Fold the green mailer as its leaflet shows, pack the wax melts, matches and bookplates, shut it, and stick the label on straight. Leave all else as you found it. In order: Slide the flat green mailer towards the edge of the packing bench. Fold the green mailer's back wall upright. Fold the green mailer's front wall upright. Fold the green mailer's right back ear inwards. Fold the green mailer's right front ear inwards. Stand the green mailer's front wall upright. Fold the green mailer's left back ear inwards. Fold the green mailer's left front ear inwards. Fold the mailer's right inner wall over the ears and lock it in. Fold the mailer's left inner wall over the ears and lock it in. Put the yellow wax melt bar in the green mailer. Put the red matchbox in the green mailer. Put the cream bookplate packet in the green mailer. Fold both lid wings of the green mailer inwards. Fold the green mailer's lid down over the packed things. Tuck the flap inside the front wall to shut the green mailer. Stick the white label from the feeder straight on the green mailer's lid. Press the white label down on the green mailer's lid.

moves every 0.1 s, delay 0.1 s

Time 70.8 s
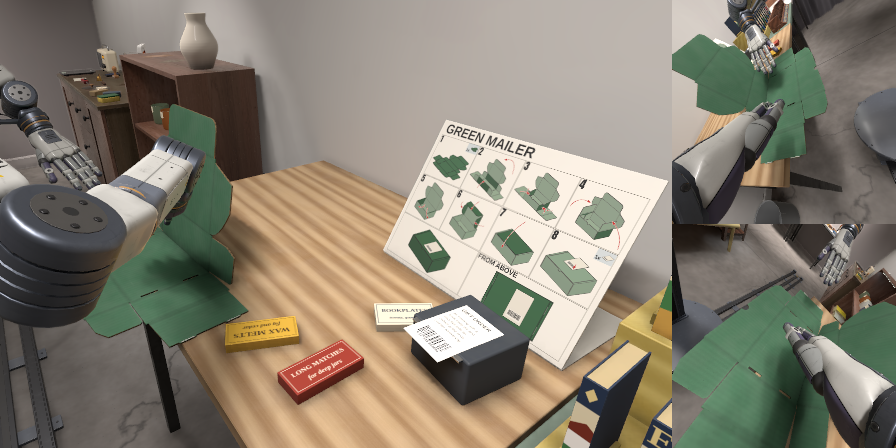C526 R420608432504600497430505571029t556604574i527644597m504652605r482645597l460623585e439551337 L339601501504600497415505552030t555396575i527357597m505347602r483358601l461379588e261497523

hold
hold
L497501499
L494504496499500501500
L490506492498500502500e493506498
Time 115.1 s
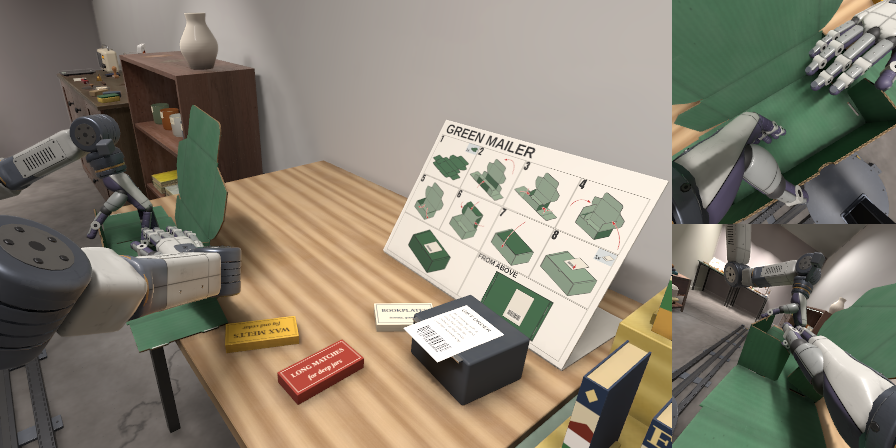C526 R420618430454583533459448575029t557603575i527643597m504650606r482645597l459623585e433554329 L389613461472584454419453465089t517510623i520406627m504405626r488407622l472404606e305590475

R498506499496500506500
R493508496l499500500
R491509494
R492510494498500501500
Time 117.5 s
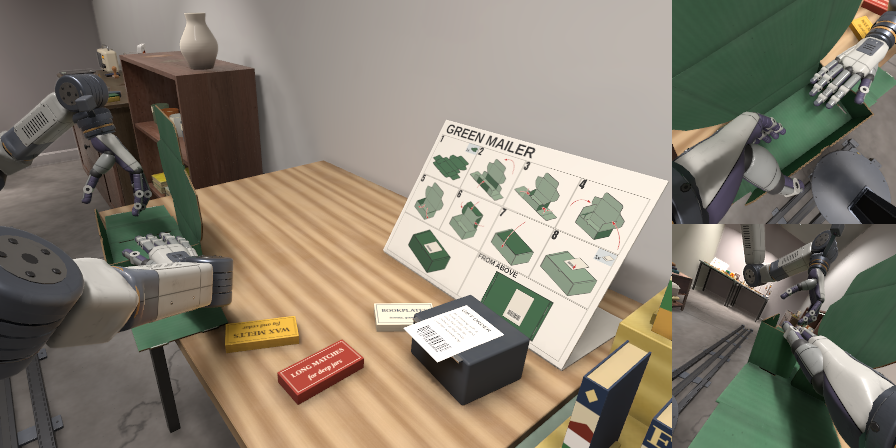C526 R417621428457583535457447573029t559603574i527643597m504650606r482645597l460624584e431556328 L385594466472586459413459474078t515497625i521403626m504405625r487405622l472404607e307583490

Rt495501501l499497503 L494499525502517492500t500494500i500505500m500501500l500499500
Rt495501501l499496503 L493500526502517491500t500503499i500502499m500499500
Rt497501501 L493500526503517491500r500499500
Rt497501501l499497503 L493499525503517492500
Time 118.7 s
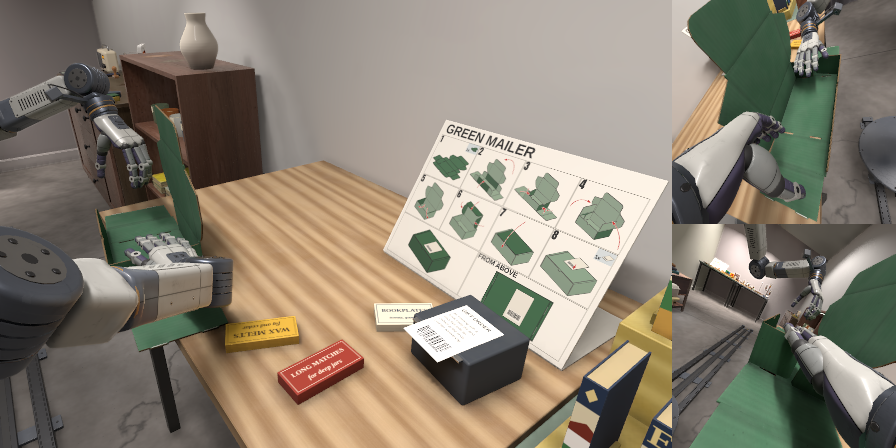C526 R417621428456583535457447573028t555604574i527643597m504650606r482645597l460622586e431556328 L376592497486598487409492540086t515504624i521402625m504403625r487402622l472404607e286569507

Rt501499501l499498502 L493500525503518491500t500501500i500499500m500499500r500498500
Rt502499501m500499500 L493500526503518492500m500499500r500499500
Rm500503496 L493499526503517492500t500501500i500499500m500498500r500499500l500499499
Rm500504495 L493499526503517491500
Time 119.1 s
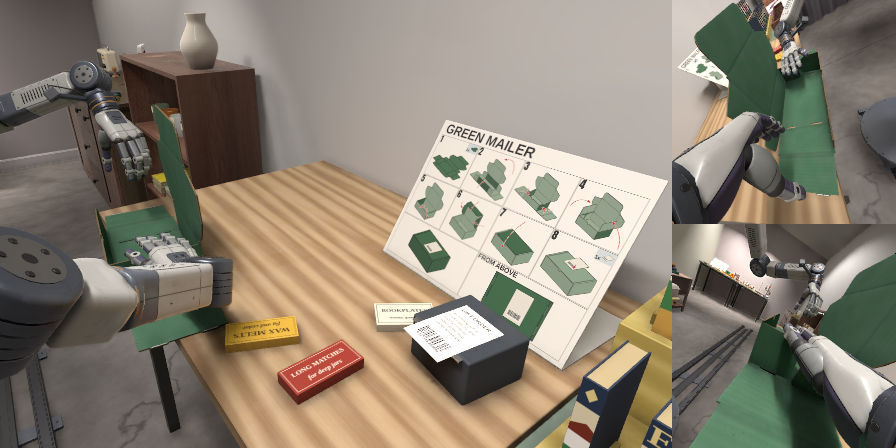C526 R417621428456583535458447573028t557603574i527643597m504648608r482645597l460622585e431556328 L373592508495600493421501561088t515505624i521401625m504402626r487401622l472401605e283566509

Rt498500501 L493499524503516492500m500499500
L496500516502511495500
Rt498501501
Rt498501501m500499500 L501501501
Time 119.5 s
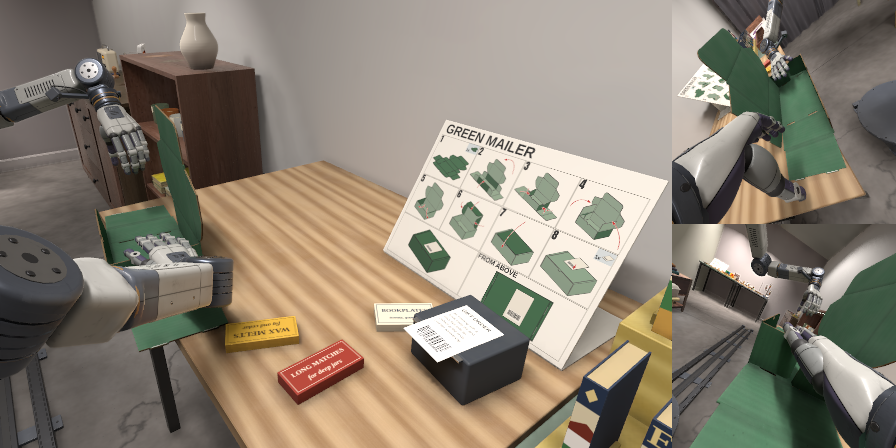C526 R417621428456583535458447573029t556603574i527643597m504650606r482645597l460622585e431556328 L370591516504600496434506575090t515506624i521401625m504401626r487401622l472401604e282563511

Rm500503496
hold
Rt500500501
Rt499500501
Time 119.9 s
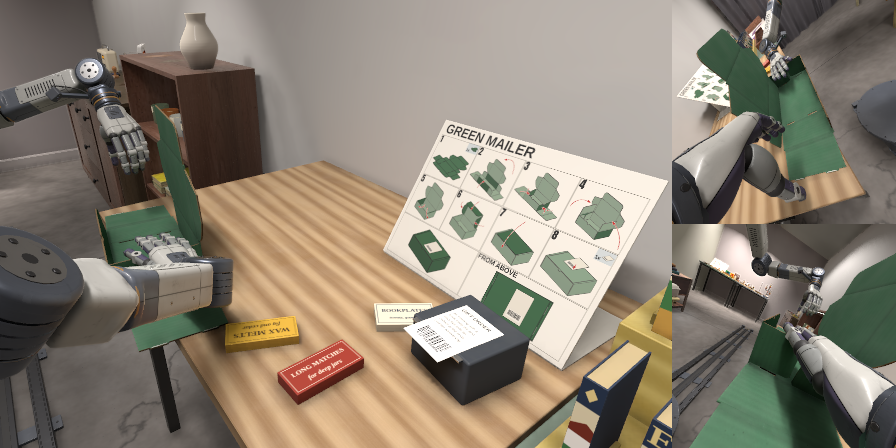C526 R417621428456583535457447573028t556604574i527643597m504650607r482645597l460623585e431556328 L370591516504600496434505575090t515506624i521401625m504401626r487401622l472401604e282563511

Rt500500501 L502502501
Rt497501501
Rt499500501
Rt499500501l499498503
Rt497501501
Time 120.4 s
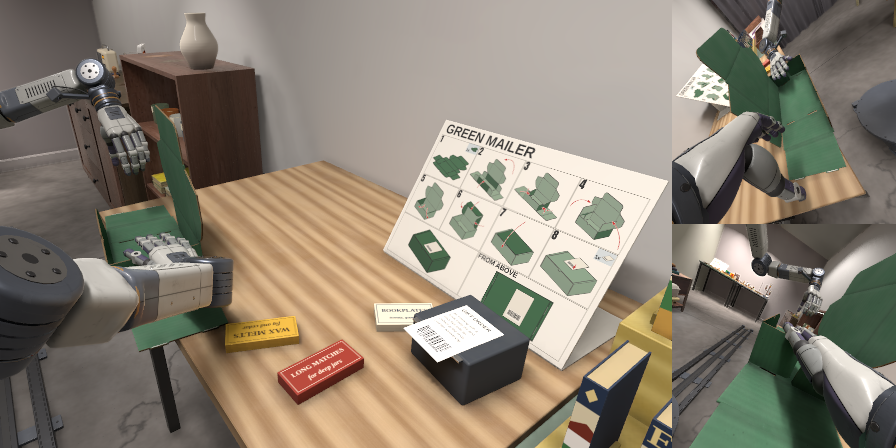C526 R417621428456583535458447573028t557604574i527643597m504650606r482645597l460623585e431556328 L370592516504600496434505575090t515506624i521401625m504401626r487401622l472401604e282563511

Rl499498503
Lt505497501i500497499
Rl499496505 Lt533478501i501487496m500491499r500496499
Rt499500500 Lt556449488i503474488m500479497r499485497l498495498
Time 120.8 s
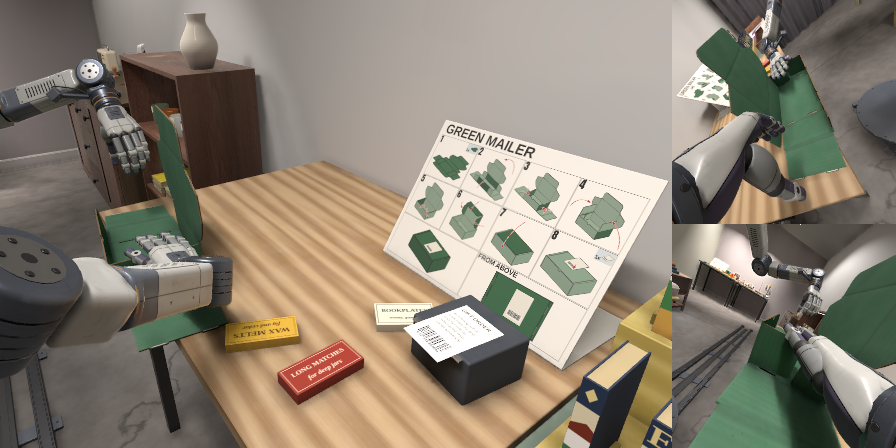C526 R417621428457583535457447573028t555604575i527643597m504650606r482645597l460625583e431556328 L370591516504600496434505575090t515505624i521400625m504401626r487401622l472401604e282563511

Rl500495506 Lt553425468i505466479m500456485r498474491l494489494
Rl500495506 Lt518416453i505470477m500460483r496466484l491484488
Lt486435460i503482484m500471481r496471481l491484486
Rt498500501l499494506 Lt482466478i501491491m500487488r498486490
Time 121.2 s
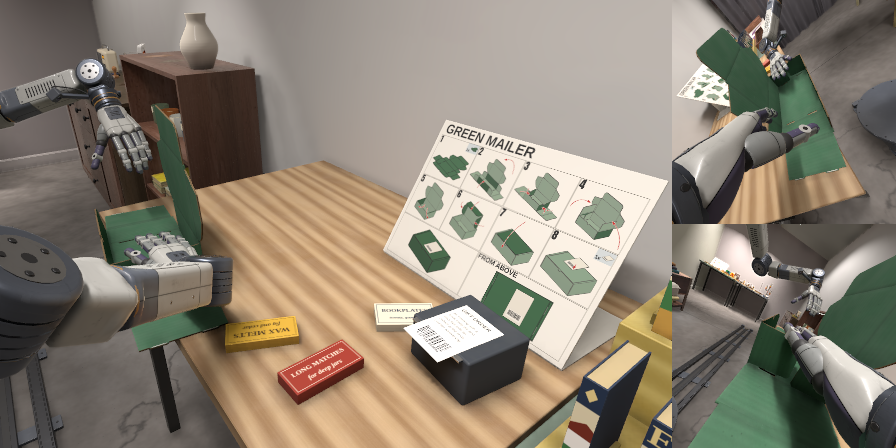C526 R417621429457583535457447573028t556604574i527643597m504650606r482645597l460624585e431556328 L370591516504600496434505575056t578433597i525365606m504359614r485374613l466390599e282563511

Lt485486492r499493493
Lt493495498r499496495l499497497
Rt497501501l499499501 L502505506502499503500l500500499
Rt499500501l498500500 L503512515507496507500r500498497l500500499
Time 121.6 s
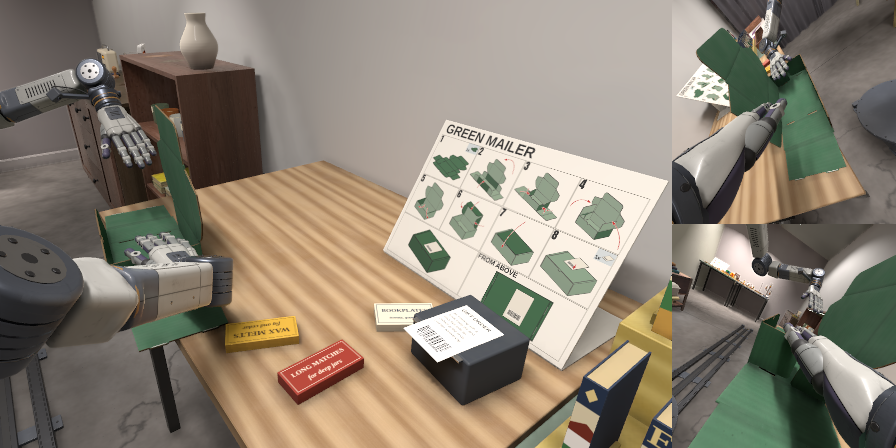C526 R417621428457583535457447573028t555604574i527643597m504650606r482645597l461621588e431556328 L370592516504600496434505575031t558397575i527356597m504346602r483357600l460379588e282563511

Rt498501501l498500499 L504517522510493511500r500499499l500498497
L504518525511492512500
Rt498500500l499499501 L505519524511493512500
Rt495501501l499498502 L506521522511494511500
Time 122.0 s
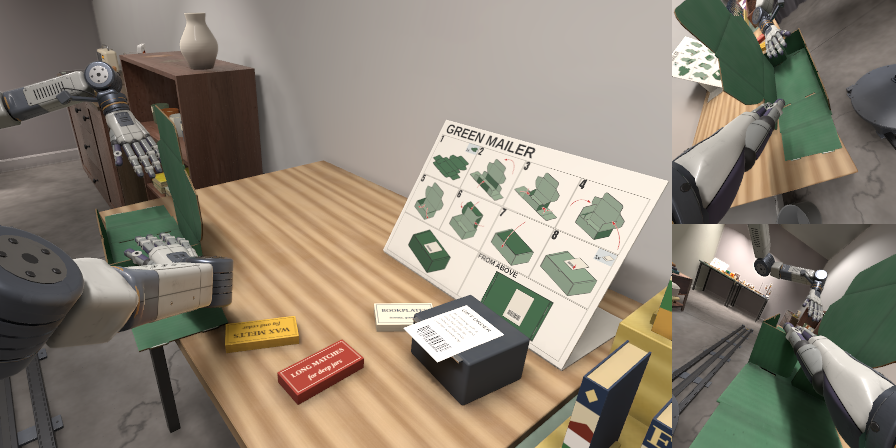C526 R417621428456583535457447573028t556604574i527643597m504650606r482645597l460623585e431556328 L371597523491599507428488569030t556396575i527356597m504346602r482355597l461378586e286562513

Rt493502501 L508525517509495509500
Rt498500501l499498503 L511529513506496506500
Rt497500501l499498503 L512532509504498503500
Rt501499500 L511531506502499501500
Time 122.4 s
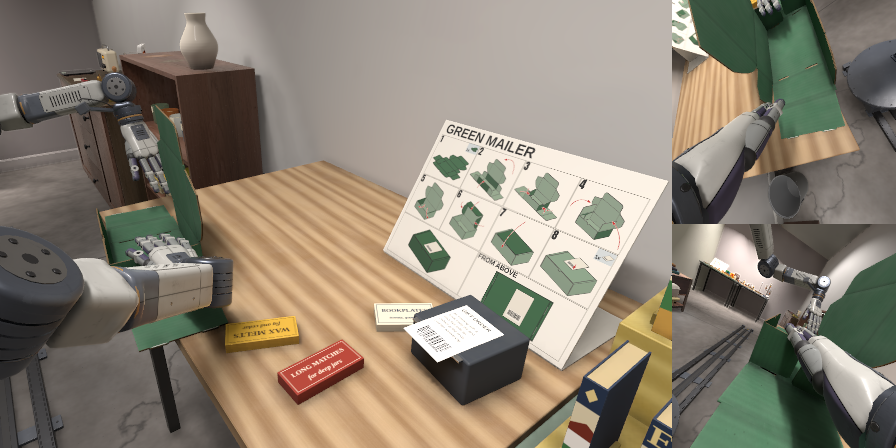C526 R417621428456583535458447573027t552605574i527643597m504650606r482645597l460623584e431557328 L373607531477596518426471561030t556396575i527356597m504346602r482355597l461378585e293562514

L508528503
Rt502499500 L505522501
Rt502499501 L500515499
Rt502499501m500499500l500497504 L494508496500499500500
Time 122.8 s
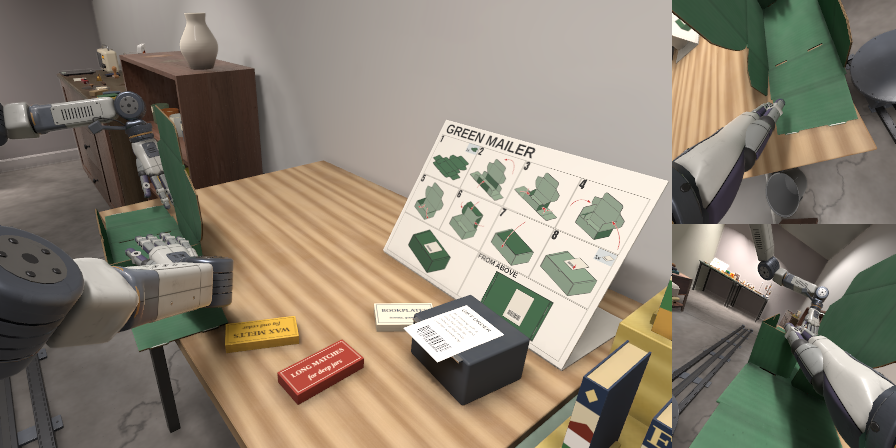C526 R417621428456583535457447573028t554604574i527643597m504650606r482645597l460624584e431556328 L376617533476595519426469560030t556396575i527356597m504346602r482355597l461378585e297565511

R501507499497500502500t502499501m500503496 L489503494500498500500m501499499
R501507499497498502500t499500501m500504495 L487502493500497501500m503500499
R501508499497497502500t499500501l499496504 L486501493500497501500
R501508499497496502500l499495505 L487501494500497501500m504502502
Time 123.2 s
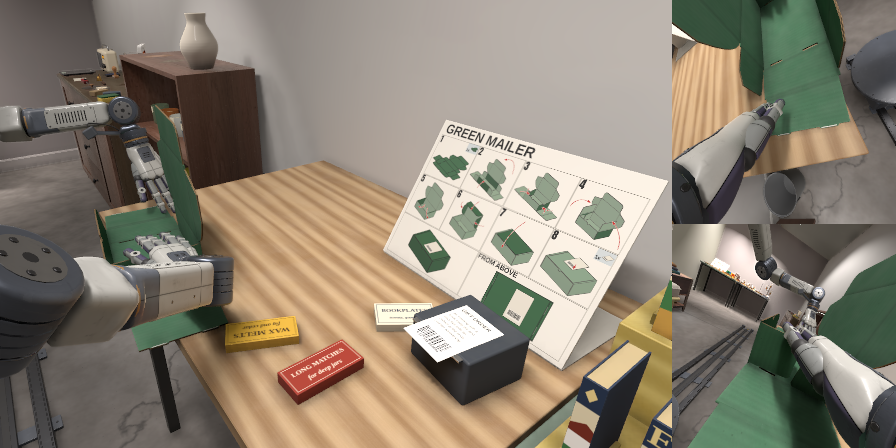C526 R417621428456583534457447573028t558603574i527643597m504649607r482645597l461624584e432556328 L372619531476595518424470558031t556396575i527356597m502344599r482355597l461378585e292566511

R501508499497496502500t497501501 L487502494500498501500m504502502
R501507499497496502500m500499500l499497502 L488502494500498501500m504501501
Rm500503496l498498501 L490502495m505503502
R500507500497498502500t499500501l499498502 L492502497500499502500m505501500
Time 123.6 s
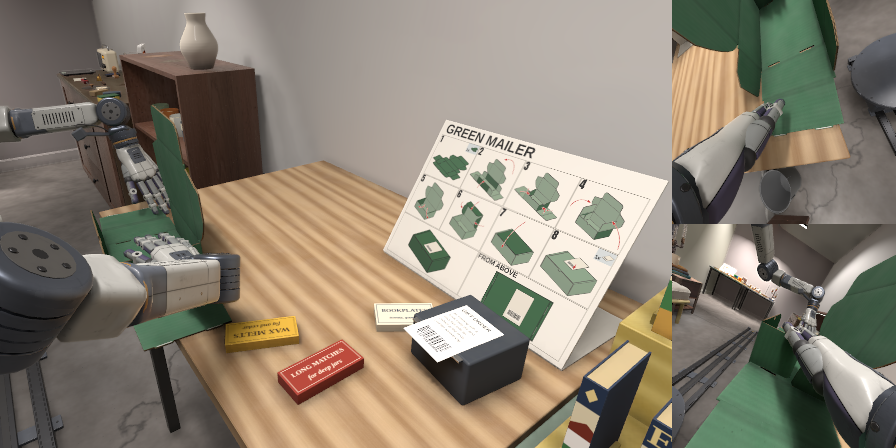C526 R418621428454583532453447571028t557604574i527643597m504650607r482645597l460621587e432557330 L368619528476596517421470554030t556396575i527356597m503346601r482355597l461378585e286566510

Rt498500501l499499501 L495502498m505503501
R500507500498499501500l499500501 Lm505501499
Rl499499502
Lm505502500
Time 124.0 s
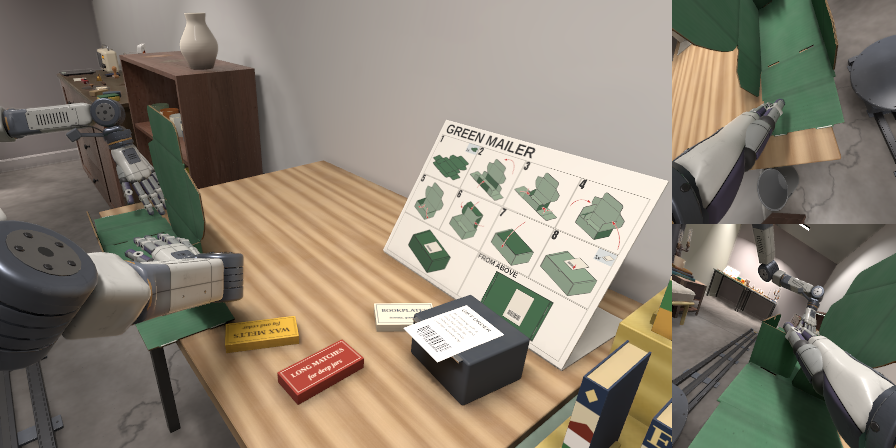C526 R418621428453583531452447570027t555604574i527643597m504650606r482645597l460622585e433557331 L365619527475595517421470553030t556396575i527356597m504346600r482355597l461378585e283566510

Rt499499502 Lm504499497
L501500501m504503503
Rl500497504 L505493503500502500500m503503504
L510486506499504499500m502503505
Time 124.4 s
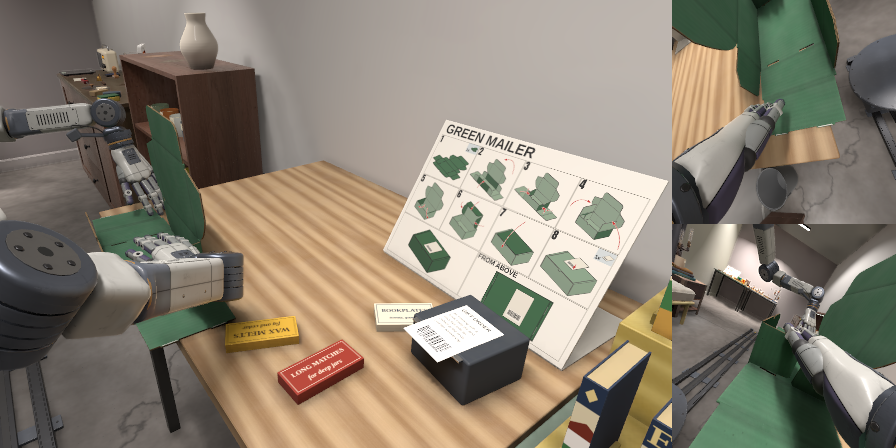C526 R418621428454583531451447569028t555604575i527643597m504650606r482645597l460624584e433557331 L365619527474595517421469553030t556396575i527356597m507346598r482355597l461378585e284566510

Rt499500501 L518488510496510497500m499500502
L524496514494515495500m497499501
Rl499496505 L528502516493517495500m497499500
Rl499496504 L529504516493517495500m498500500
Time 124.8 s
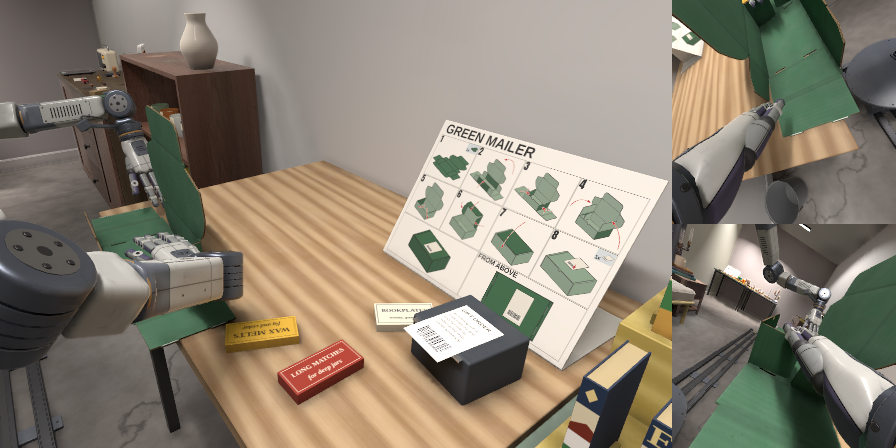C526 R418621429454583531451447569028t556604575i527643597m504650606r482645597l460624584e433557331 L372615531482597515429477566030t556396575i527356597m506347602r482355597l461378585e291565512

L529504516493518494500
L528504516494518494500
Rl500497503 L528503516494517494500
L527503512494516495500
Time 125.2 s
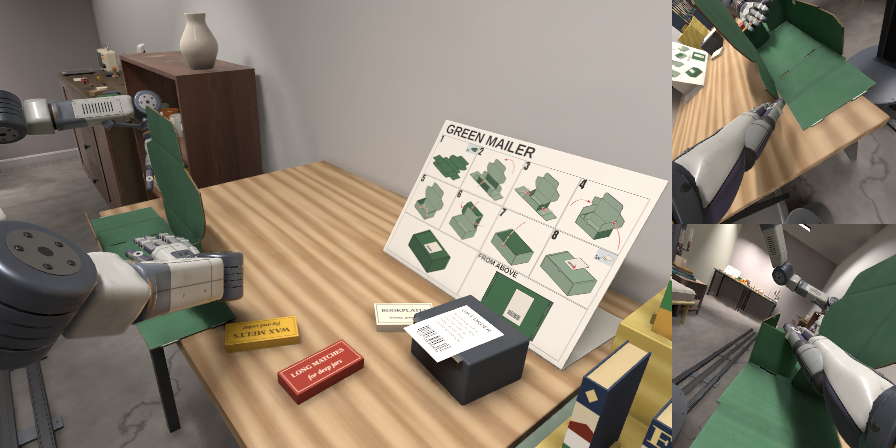C526 R418621428454583531451447569028t555604575i527643597m504650606r482645597l460622586e433557331 L384617537492599509446489584029t556396575i527356597m505347602r482355597l461378585e308562513

Rt499500500l500497502 L525503501495513496500
L522503489497509498500
Rl499497503 L515503478499504499500
Rl499498502 L506502472501500500500
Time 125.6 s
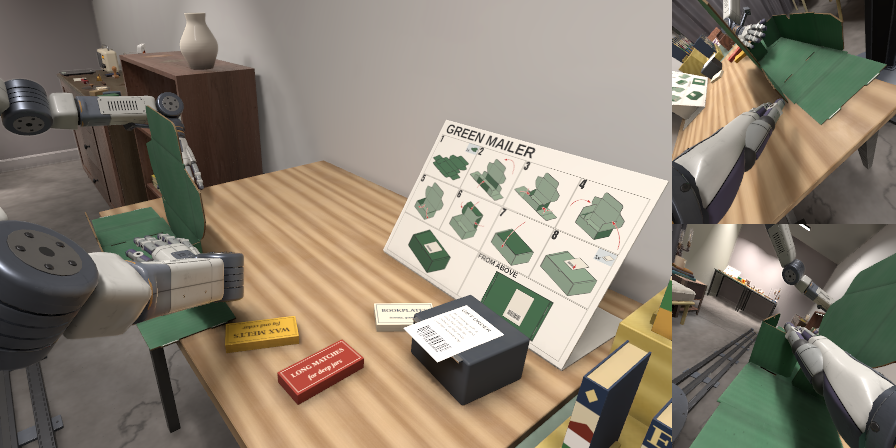C526 R418621428453583531451447570027t555605573i527643597m504650606r482645597l461621586e433557331 L394618536498600503460497592029t556396575i527356597m505347602r482355597l461378585e325556512

R499506499t498500502 L490501475502497500500
Rl499498503 L476499480502495501500
Rt499499502l499499502 L469497482502493502500
Rt500499502 L469496479503492502500i500499499
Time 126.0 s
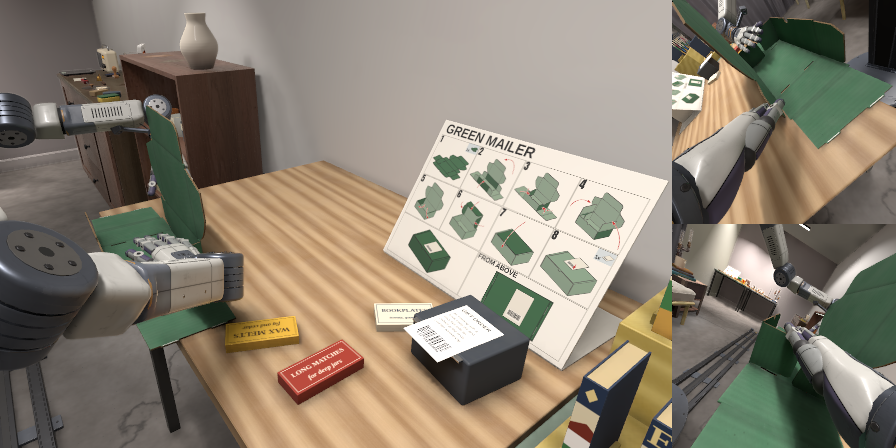C526 R418621428453583530451447570027t555605574i527643597m504650606r482645597l460622586e433557331 L389617526497600506456494590029t556396575i526357597m505347602r482355597l461378585e314563510

L473495475504490502500
Rt501499501l499498502 L477494472504489503500i501499498
L481494469504487504500i502499498
Rt500499501 L484494467505487504500i502499499
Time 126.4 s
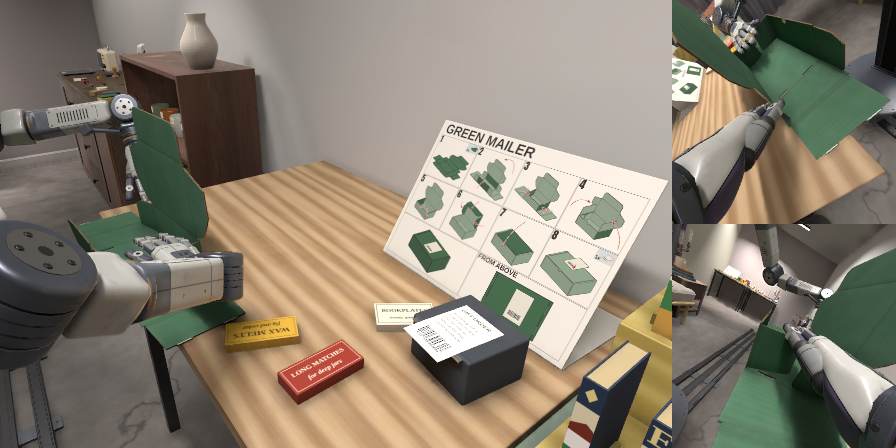C526 R418621428453583531451447570028t556604575i527643597m504650606r482645597l460622586e433557331 L378615516493599511444487582029t556396575i526357598m505347602r482355597l461378585e296568509

Rt499500501l499499502 L488494465504486504500i502499499
L492495464503486504500i502500499
L496497463502486503500i502499498
L500499462502485503500i502498497
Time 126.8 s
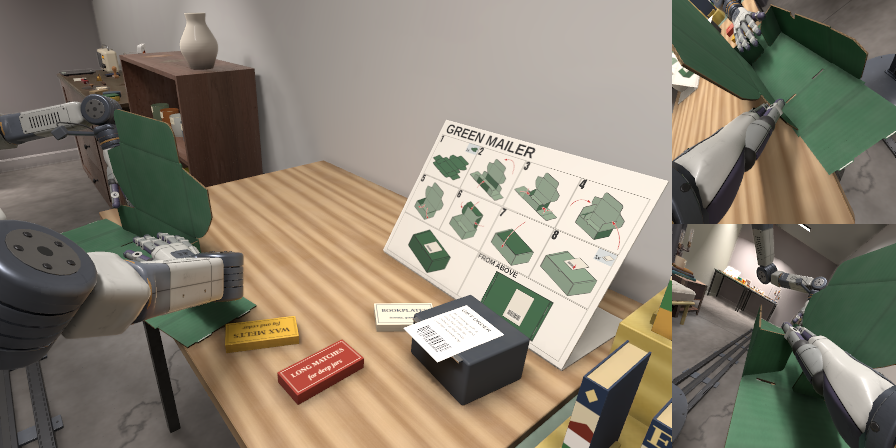C526 R418621428454583531451447569029t557603575i527643597m504650606r482645597l460624584e433557331 L372612502485598515430479568028t556396575i526358599m505347602r482355597l461378585e286570506

Rt499500500 L505499462502484503500i502499498
Rl500496504 L509499465502483503500i502499498
Rt498500500 L513499467501482502500i502498498
Rl500497503 L518500469501482503500i502497497
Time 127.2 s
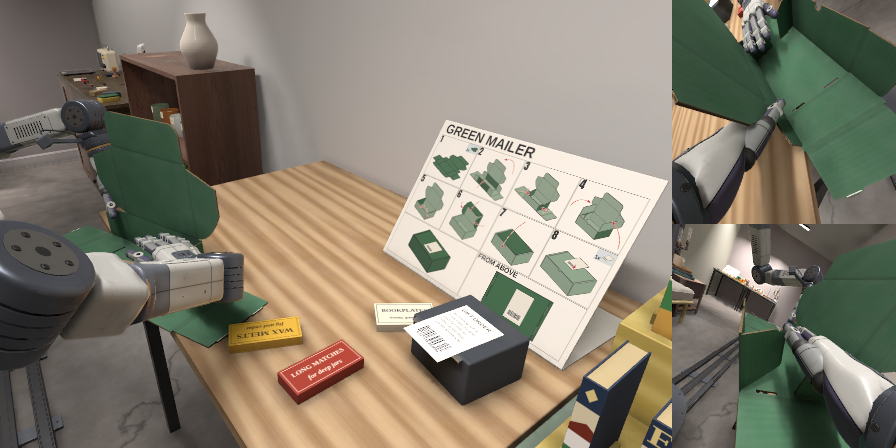C526 R418621428454583531452447570028t556603575i527643597m504650606r482645597l460622586e433557331 L373612488479597513417475550029t556397575i527358597m505347602r482355597l461378585e286575501

Rt500501500m500499500l500499501 L520499475501483503500t499499499i501498498
Rm500503496l500501500 L519500482501485503500i501500500
Rm500504495l500501499 L513500490501491501500t498499499i500500501
hold
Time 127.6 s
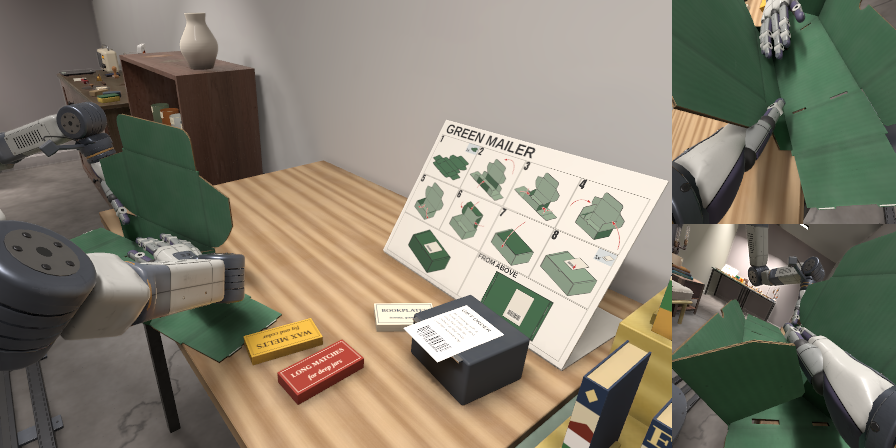C526 R419621428454583531453447570027t555604575i527643597m504649608r482645597l461621588e433557331 L379611479475597507408474530030t556396574i527355595m505347602r482355597l461378585e292580495

Rl499500499 L504500498i501502502
Rl499501498 Li501501501
Rm500499500l499502497 Lt498499500i501501501
Rm500503496l499503497 Li501501501
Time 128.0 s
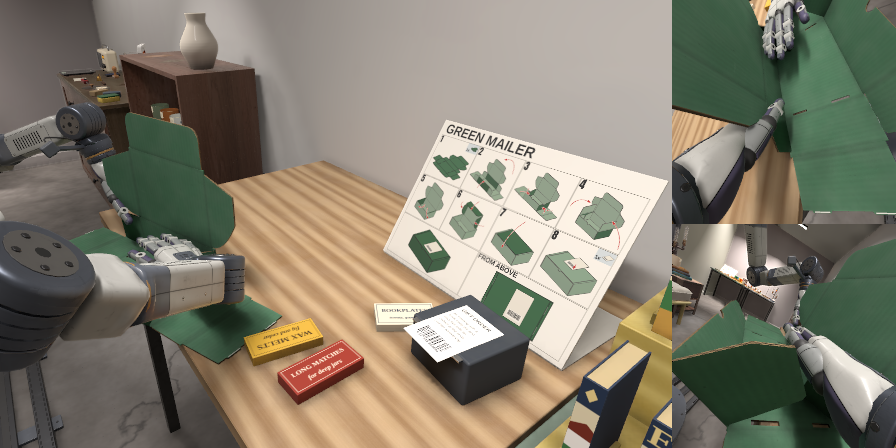C526 R419621428454583532453447571028t555604575i527643597m504650606r482645597l461621587e432557331 L380611479476597507407475529030t555396574i526355596m505347602r482355597l461378585e292581494

Li501502502
Rl498503497
Li502502501
hold
Rl497502497 L502501499t499500500i503501501
Rl497501498 L500501502501503503500i503499500
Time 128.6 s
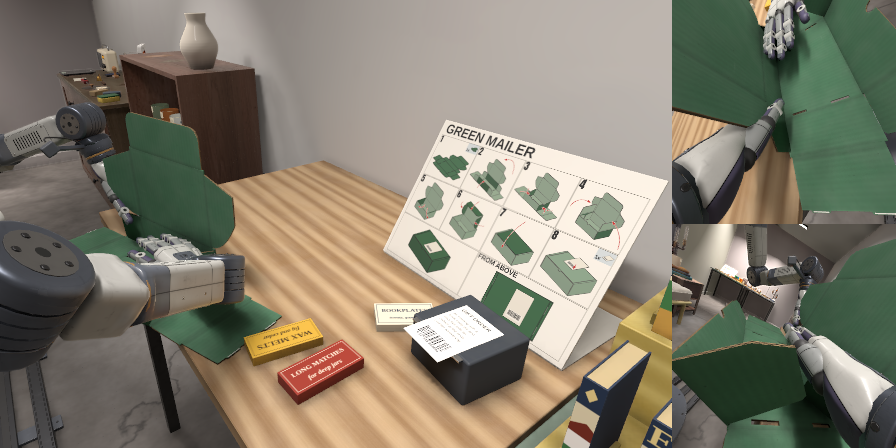C526 R419621428454583531453447571028t555604575i527643597m504650606r482645597l461623586e433557331 L380611479476597507407475529028t555396574i526359598m505347602r482355597l461378585e292581494

L494501509501510502500
Rl497502497 L488501518501516501500t499499500i503500500
L485501524501518500500t498499500
Rl496502497 L485501526500516499500t501500500
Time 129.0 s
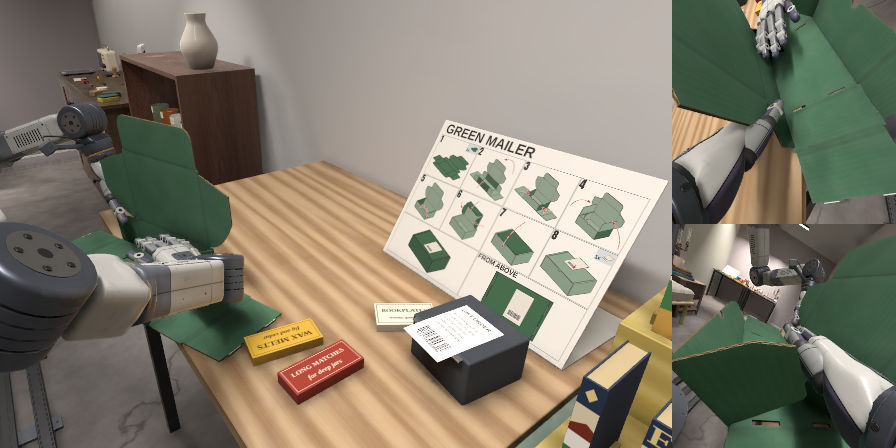C526 R418621428453583531452447570028t555604575i527643597m504650606r482645597l461623586e433557331 L377612482477597510411475539029t554396574i528357597m505347602r482355597l461378585e290578497

Rl496502497 L489501525499514499500
L492501525499513499500i500501501
L495501525499511499500t501501500
L497502524499510499500t501501500i499499500
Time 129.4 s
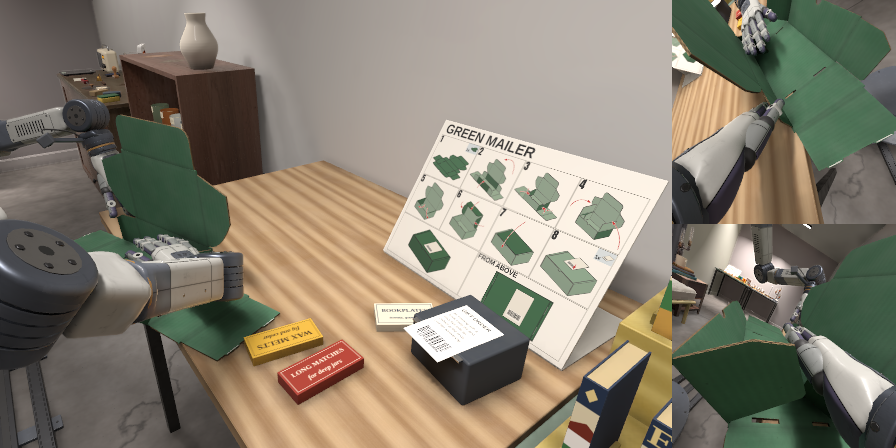C526 R418621428454584530451448570028t555604575i527643597m504650606r482645597l460623585e433557331 L373612492481597514421476557029t555396574i529357597m505347602r482355597l461378585e285573503

Rl497501498 L500502522499509498500t501500500i498499499
L501502521499509498500
L502502520498509499500i499499498
Rl498500499 L504502520498508499500t499500500i500498497
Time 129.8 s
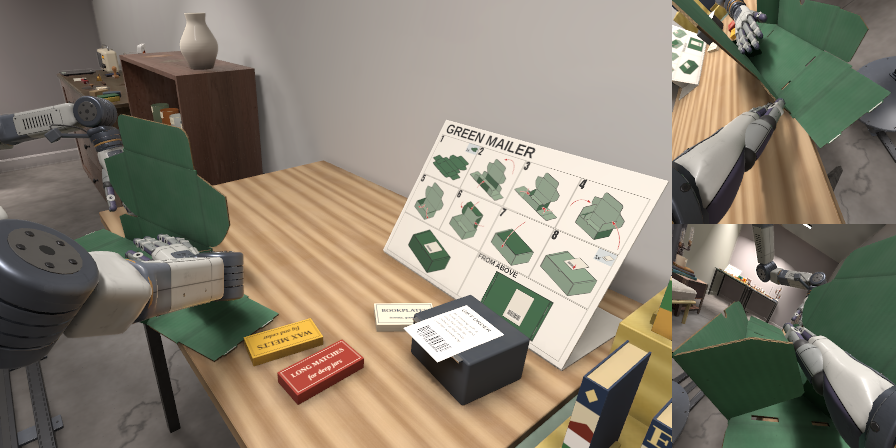C526 R418621428454584530451448570028t555604575i527643597m504650606r482645597l459624584e433557331 L372612501485598515429479567029t556396574i527358599m505347602r482355597l461378585e284570506

L505502520498507498500i500498497
L504503518499507498500
Rl498501498 L503502512
hold
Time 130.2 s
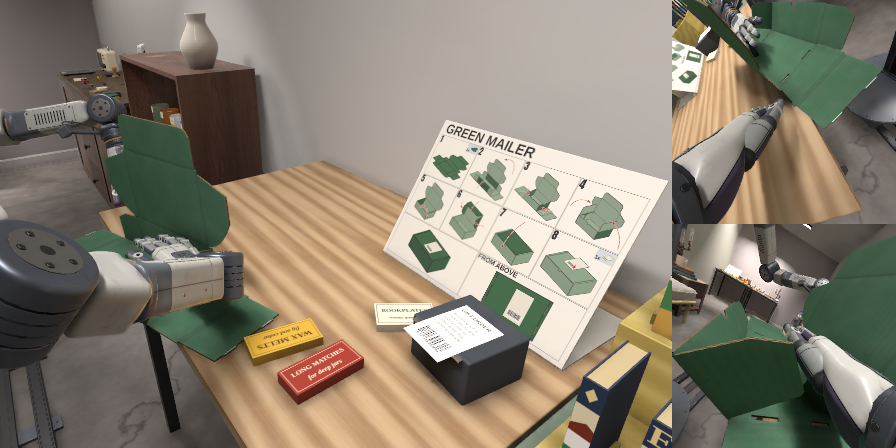C526 R418621428454584530451448570028t555604575i527643597m504650606r482645597l459623584e433557331 L373613509489598514436483575028t555396574i526359600m505347602r482355597l461378585e287568508

Rl498502498
hold
Rl499501499
Rl499499502
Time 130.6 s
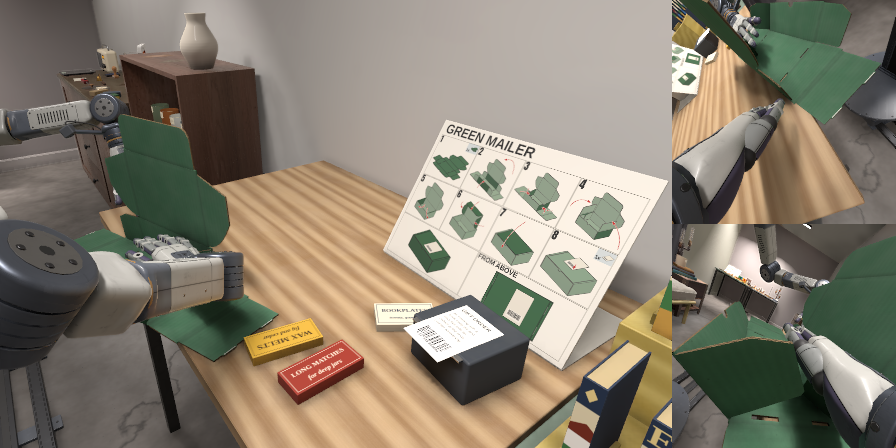C526 R418621428454584530451448570028t555604575i527643597m504650606r482645597l459624583e433557331 L374613510489598514437483576028t555396574i526359600m505347602r482355597l461378585e288568508

hold
Rl499498502 L500500500
Rl499499501
hold
Rl500499501
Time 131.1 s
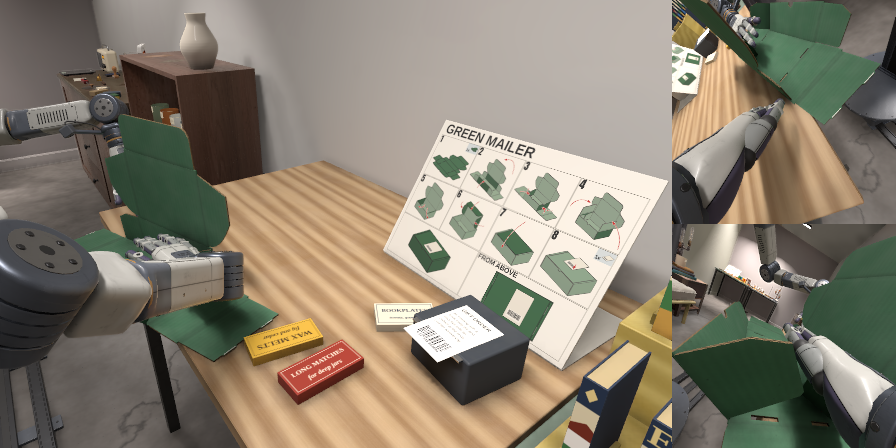C526 R418621428454584530451448570028t555604575i527643597m504650606r482645597l459623585e433557331 L373613510489598514437483576028t555396574i526359600m505347602r482355597l461378585e287568508

Rl500499500
Rl500499501
L490499503499499500500
Rl501499501 L472498507498497499500e471496499
Rl501500500 L458497507498495499500
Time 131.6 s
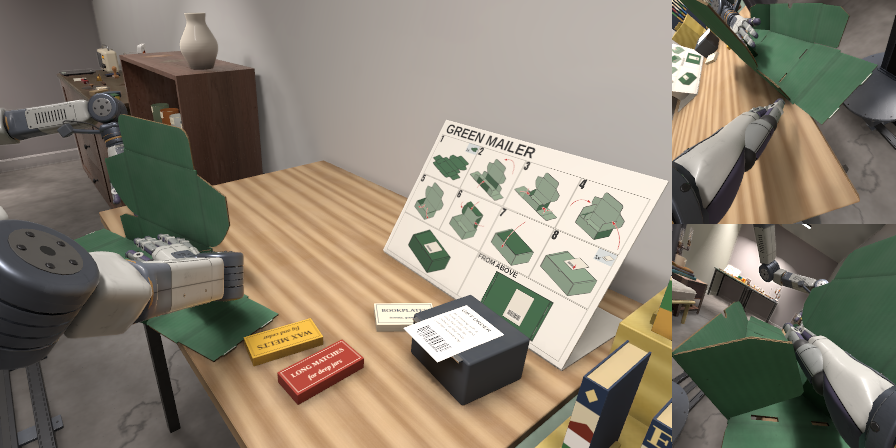C526 R418621428454583530451448570028t555604575i527643597m504650606r482645597l459622586e433557331 L371613510489599513436483575028t555396574i526359600m505347602r482355597l461378585e286568508

L455497500498495499500
L459498487499495499500
L463500472499495499500
L466501461499495500500
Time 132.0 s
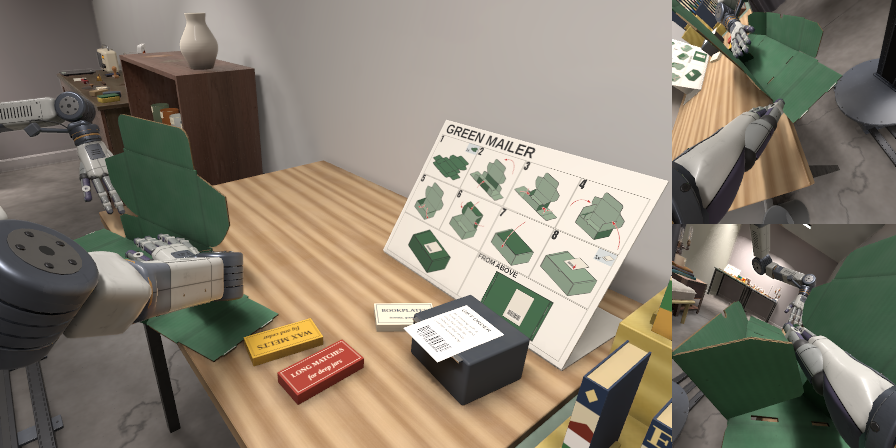C526 R418621428454584530451448570028t555604575i527643597m504650606r482645597l460623585e433557331 L353612508490599510431486571028t555396574i526359600m505347602r482355597l461378585e267563507

L467502457500495501500
L467502455500495501500e462481487
L467502455500495500500e463479486
L468501455499496500500e466477487
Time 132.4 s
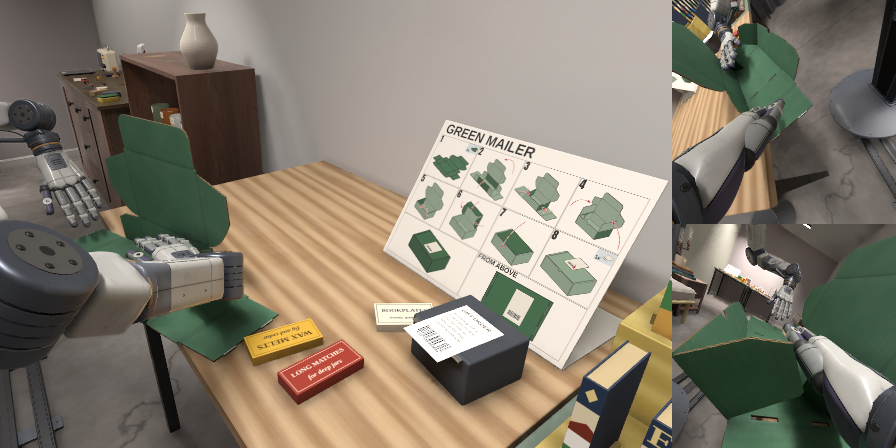C526 R418621428454584530451448570028t555604575i527643597m504650606r482645597l460623585e433557331 L340612490490599510426486566028t555396574i526359600m505347602r482355597l461378585e250556502

L468501455499496500500e469476487
L469503456499496500500
L472506457499496500500
L478511461499497500500
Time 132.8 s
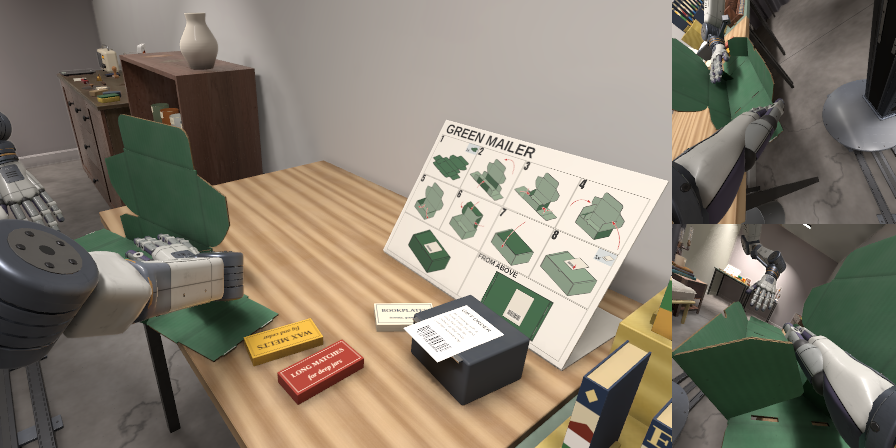C526 R418621428454584530451448570028t555604575i527643597m504650606r482645597l460623585e433557331 L327613472490599508422487561028t555396574i526359600m505347602r482355597l461378585e237546497

Rl500501500 L486518465499497500500
L493523471499497500500
L498525476501497501500
L501526484501498501500
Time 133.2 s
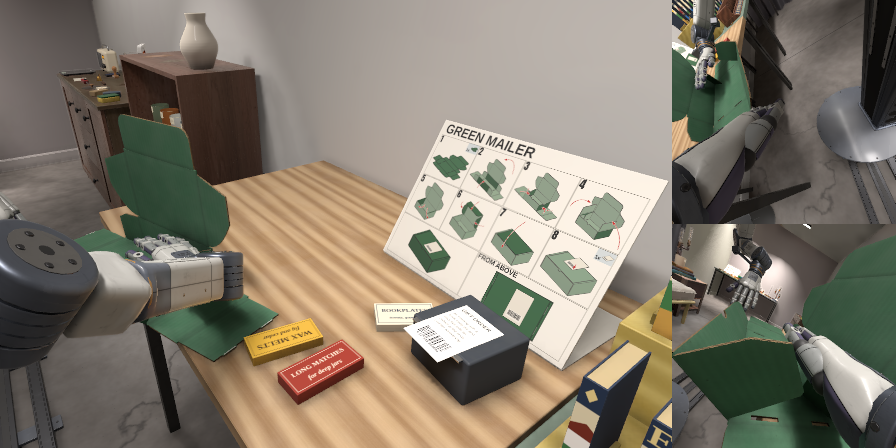C526 R418621428454584530451448570028t555604575i527643597m504650606r482645597l460624584e433557331 L322620459490599507419488558028t555396574i526359600m505347602r482355597l461378585e231549487

Rl500498502 L502528493
L504522504
R499506500499501502500l500499501 L507512513e506508502
R498506501499502502500l500501499 L509503518500502500500
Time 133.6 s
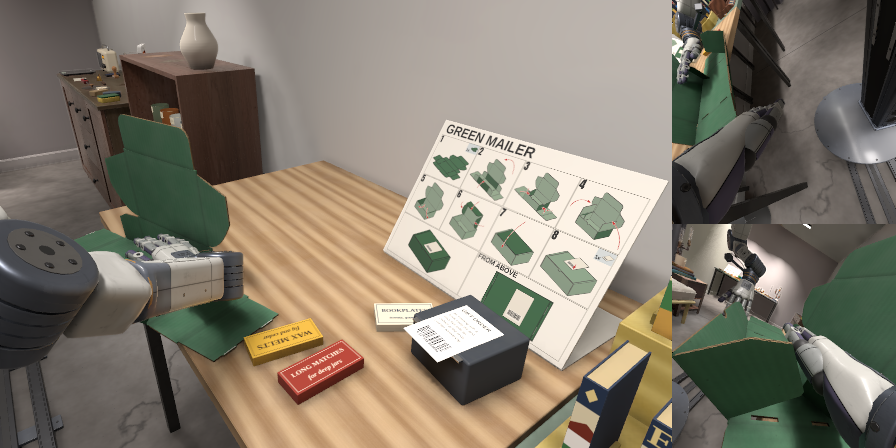C526 R418621428454584530451448570028t555604575i527643597m504650606r482645597l460622586e433557331 L322630457488599508419486557028t555396574i526359600m505347602r482355597l461378585e232556480

R498505502498504502500e500500500 L508500519500503500500
R498505503498505502500 L506499522500505500500l499500500
R497505504499506502500 L507500525500505500500
R497506505499506502500 L508500528500506500500l499499499
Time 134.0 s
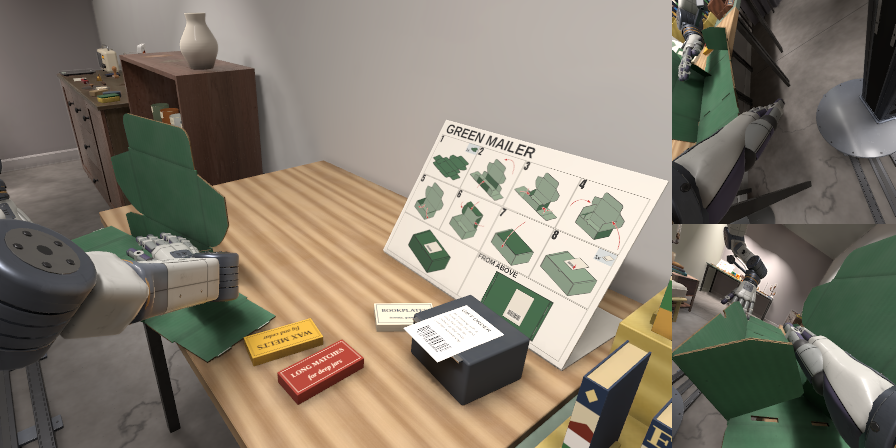C526 R418621430456584532455448573028t555604575i527643597m504650606r482645597l460624585e433556331 L325630465489599508422486561028t555396574i526359600m505347602r482355597l461378586e235556485

R497505505499507502500 L509500529500507500500
R497505506499507502500 L510500530500507500500l499499499
R497505506499507503500l499499500 L511501530500507500500
R496505507499507502500 L511500530500507500500
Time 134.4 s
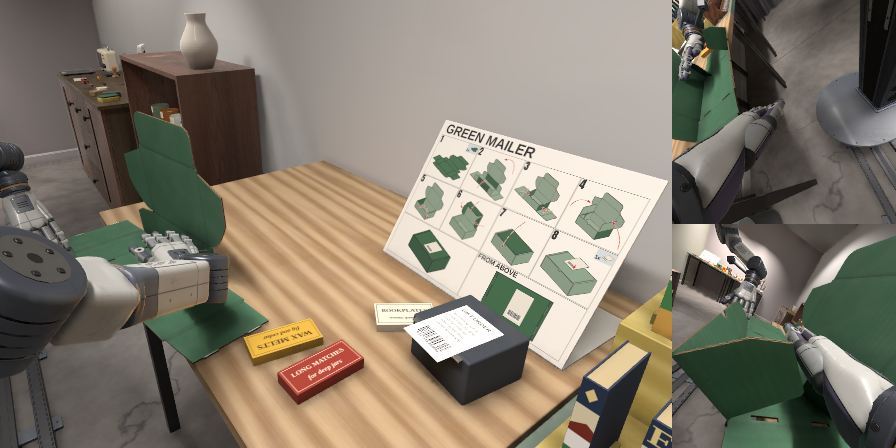C526 R417621432459583537462448576028t555604575i527643597m504650606r482645597l460624585e432557329 L329630477490599509428486568028t555396574i526359600m505347602r482355597l460377585e240555493

R496506507499507502500l499500499 L512500530500507500500
R496506506499507502500l500499500 L512500527500507500500
R497505506499506502500 L511501525500506500500l499499499
R497505505499505502500l501499501 L510500520500505500500
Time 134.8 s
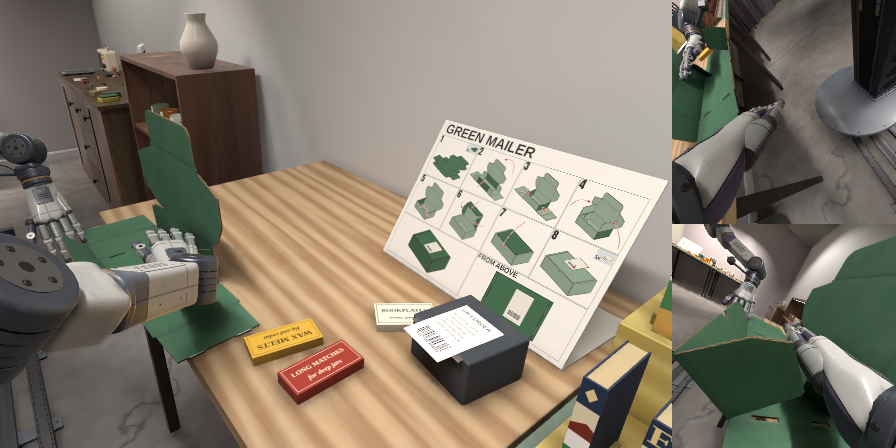C526 R417621435463583541470448580028t555604575i527643597m504650606r482645597l459622584e430558327 L333630488491599510435486575028t555396574i526359600m505347602r482355597l460377585e246556498

R497505504499504502500e495507500 L508500516500504500500l499500500
Re494508500 L506500511l500502501
R498505501499501502500l500500501 L503501506500501501500l500502502
R498505501 L502501503l500501500
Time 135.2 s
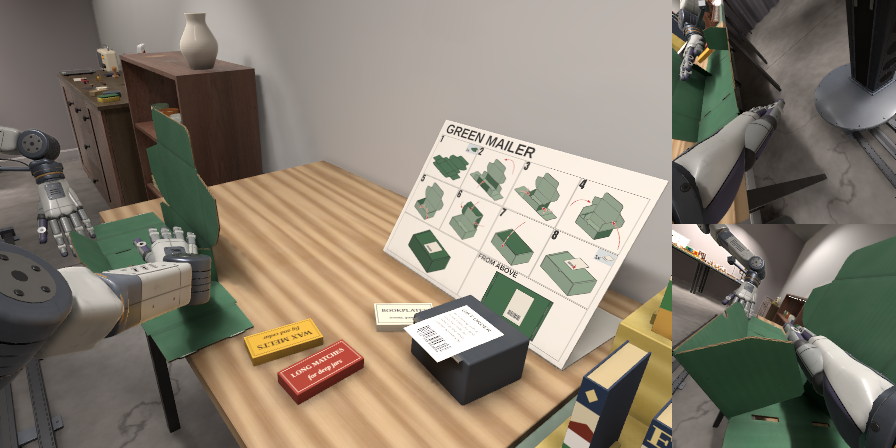C526 R416621437465583543474448581028t555604575i527643597m504650606r482645597l460622585e429559326 L336630494492599511439487578028t555396574i526359600m505347602r482355597l460378586e250558500

Rm500499500 Ll499499498
Rm500503496
Rm500504495
Ll499498498
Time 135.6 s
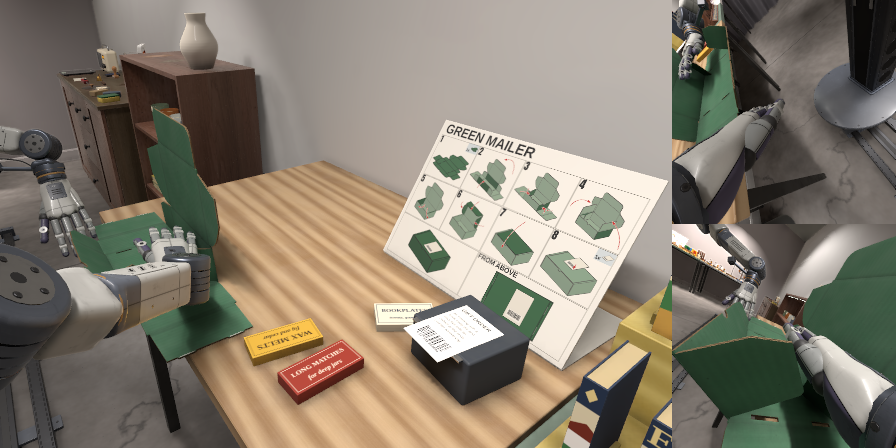C526 R416621437465583543475448581027t555604575i527643597m504649608r482645597l460622585e428559326 L336630494491599511439486578028t555396574i526359600m505347602r482355597l460377584e251558501

R498504499 L500497500
R495499497l500501500 L497481501l500499499
R493492495498500502500m500499500 L495464502500501500500l500500501e490478509
R494487493497500500500m500503496 L497456504l501501502e492476511
